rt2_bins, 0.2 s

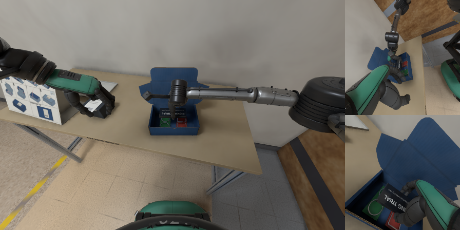R 518 1 909, 1 0 -100, 100 1 1, 52, tips 15 14 124, 24 81 125, 6 81 125, -10 43 56, -22 42 50. L 378 234 1054, 0 0 -100, -33 94 0, 37, tips 15 -21 124, 24 -73 125, 6 -72 125, -10 -40 66, -22 -39 59. Base. Head 0 42. Camera 129 1 1315, 67 1 -74, 1 -100 0

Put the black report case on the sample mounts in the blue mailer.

0 131 126 111 128 128 128 155 128 128 128 128 128 128 128 128 128 128 128 128 128 128 128 128 128 128 128 128 128 159 128 128 128 128 128 128 128 128 128 128 128 128 128 128 128 128 128 128 128 128
